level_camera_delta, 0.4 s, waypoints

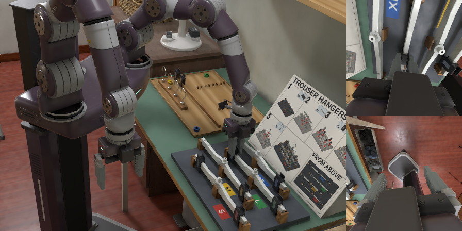R -95 720 839, 0 100 0, -86 0 -52, 94. L 257 852 1154, 0 100 0, -92 0 -40, 18. Base. Camera 931, 3 53 85, 100 -6 0

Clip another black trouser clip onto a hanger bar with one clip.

R501500500 L501495499500500500482 B500500500
